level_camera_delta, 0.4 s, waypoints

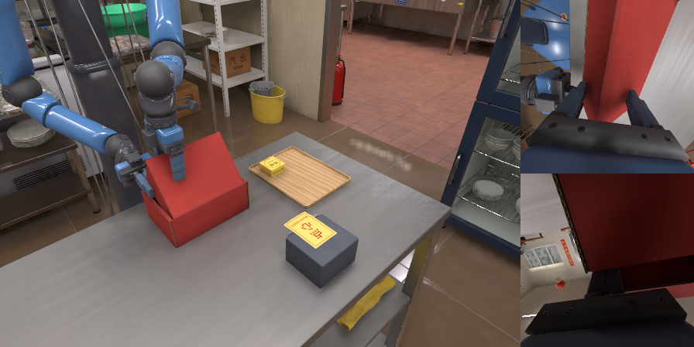R -283 520 681, 61 9 -78, 79 -3 61, 6. L -232 466 698, -4 100 6, 63 7 -77, 72. Base. Camera 635, -2 58 82, 100 3 0

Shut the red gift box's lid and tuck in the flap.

R500500500500500500516 L502504498501500501499 B500500500
